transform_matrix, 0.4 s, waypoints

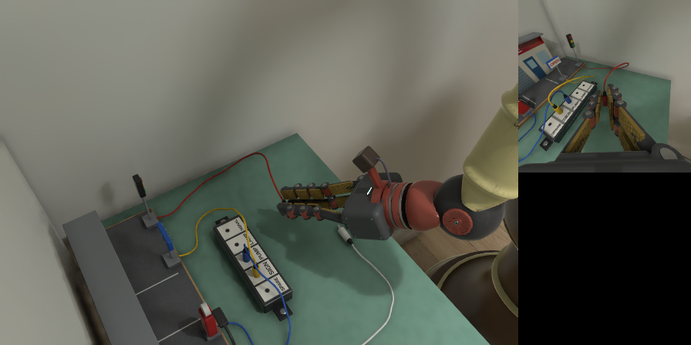R 604 -154 78, 54 -67 -51, -80 -60 -5, 11. Camera 819 283 734, -22 -61 -76, -93 38 -3
matrix: 0.277 -0.795 0.539 0.604 -0.435 -0.604 -0.668 -0.154 0.856 -0.050 -0.514 0.078; gripper: 0.011

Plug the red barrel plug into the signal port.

matrix: 0.155 -0.552 0.819 0.634 -0.122 -0.834 -0.539 -0.142 0.980 -0.016 -0.196 0.080; gripper: 0.000
